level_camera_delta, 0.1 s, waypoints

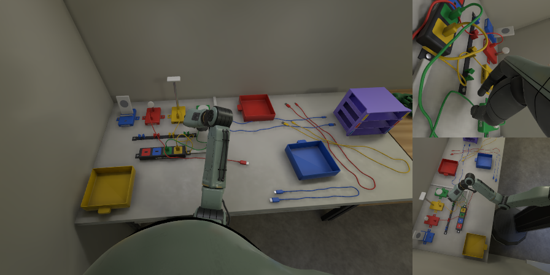R -37 675 598, 16 86 48, -93 -3 36, 12, tips 20 34 148, 21 78 150, 8 52 89, -13 49 79. Base. Head -17 51. Camera 720, 0 78 62, 100 0 0

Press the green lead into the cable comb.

R499500500500499500501t500501500i500500501m500500500r500499500 B500500500 E501500
